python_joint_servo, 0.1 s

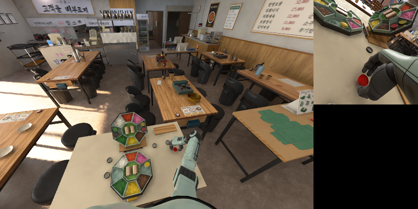R joints -10 29 55 36 -90 -100, 575 206 842, -1 0 -100, -31 95 0, 41, tips 19 27 149, 31 87 150, 8 87 149, -14 48 80. Torso joints 773. Base. Head 38 40. Camera 97 52 1764, 60 47 -64, 61 -79 0
arm.servo_j([-0.172, 0.498, 0.953, 0.635, -1.568, -1.752])
arm.gripper.move(0.041)
arm.move_thumb(0.019, 0.027, 0.149)
arm.move_index(0.031, 0.087, 0.150)
arm.move_middle(0.008, 0.087, 0.149)
arm.move_ring(-0.014, 0.048, 0.080)
torso.move(0.773)
base.move(0.000, 0.000, 0.000)
head.move(0.662, 0.698)

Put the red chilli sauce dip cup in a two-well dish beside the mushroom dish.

arm.servo_j([-0.172, 0.498, 0.944, 0.635, -1.558, -1.759])
arm.gripper.move(0.032)
arm.move_thumb(0.019, 0.029, 0.149)
arm.move_index(0.031, 0.081, 0.150)
arm.move_middle(0.008, 0.081, 0.149)
arm.move_ring(-0.014, 0.049, 0.080)
